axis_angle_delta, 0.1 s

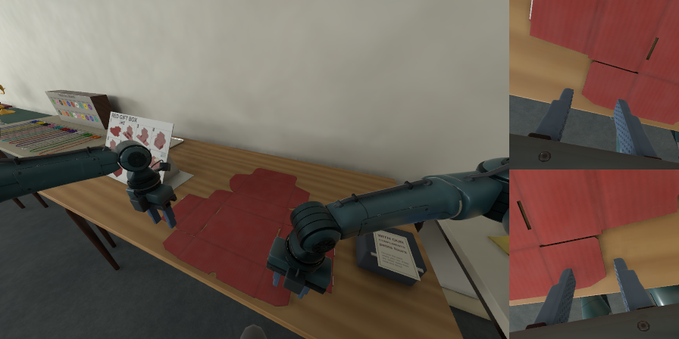R 307 -78 818, 4 8 -100, -40 -91 -9, 45. L 460 258 856, -3 -7 -100, -34 -94 8, 47. Base. Camera 119 0 1243, 85 0 -53, -1 -100 0

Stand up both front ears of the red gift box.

right position: 0.1 0.0 -1.9; rotation: 0.98 -0.10 -0.18 0.1; gripper: 4.5
left position: 0.1 -0.2 -2.8; rotation: -0.16 0.00 -0.99 3.0; gripper: 4.5
base: 0.0 0.0 0.0
